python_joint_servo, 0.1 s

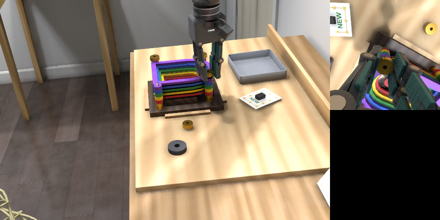R joints 148 25 21 97 -37 -63 124, 759 -269 123, -1 -1 -100, -99 16 0, 22. Torso joints 479. Camera 277 -1131 640, 32 78 -54, 90 -42 -8
arm.servo_j([2.579, 0.438, 0.362, 1.698, -0.643, -1.097, 2.170])
arm.gripper.move(0.022)
torso.move(0.479)

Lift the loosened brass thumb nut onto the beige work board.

arm.servo_j([2.535, 0.524, 0.471, 1.696, -0.753, -1.160, 1.725])
arm.gripper.move(0.013)
